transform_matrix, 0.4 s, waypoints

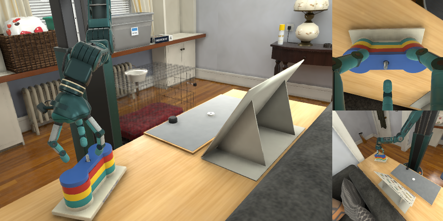R 430 -378 131, 9 3 -100, 9 100 4, 77, tips 0 -47 152, 40 23 153, -40 23 152. Base. Camera 1026 -680 490, -63 67 -38, 74 67 -5
matrix: -0.992 0.085 0.091 0.430 0.088 0.996 0.028 -0.378 -0.089 0.035 -0.995 0.131; gripper: 0.077; thumb: 0.000 -0.047 0.152; index: 0.040 0.023 0.153; middle: -0.040 0.023 0.152
base: 0.000 0.000 0.000

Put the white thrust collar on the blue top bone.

matrix: -0.840 0.382 0.385 0.424 0.466 0.872 0.150 -0.301 -0.279 0.306 -0.910 0.156; gripper: 0.069; thumb: 0.000 -0.041 0.152; index: 0.036 0.021 0.153; middle: -0.036 0.021 0.152
